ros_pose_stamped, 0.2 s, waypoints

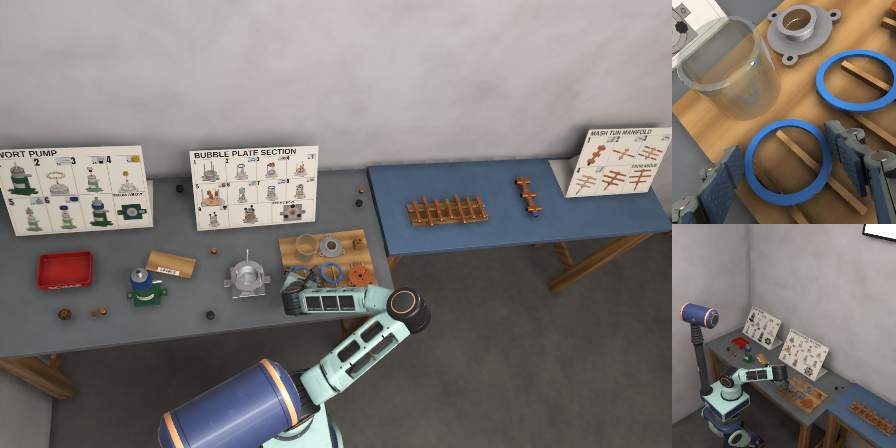R 468 -140 38, 56 -29 -77, -54 -84 -7, 79. Base. Camera -142 161 1598, 44 -25 -86, -20 -96 18
pose: {position: {x: 0.4676, y: -0.1402, z: 0.0383}, orientation: {x: 0.900, y: -0.276, z: 0.331, w: 0.061}}
gripper: {position: 0.0792}
base: {forward: 0.0000, left: 0.0000, turn_left: 0.000}

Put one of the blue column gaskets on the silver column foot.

pose: {position: {x: 0.4676, y: -0.1402, z: 0.0533}, orientation: {x: 0.900, y: -0.275, z: 0.332, w: 0.055}}
gripper: {position: 0.0756}
base: {forward: 0.0002, left: 0.0000, turn_left: 0.000}
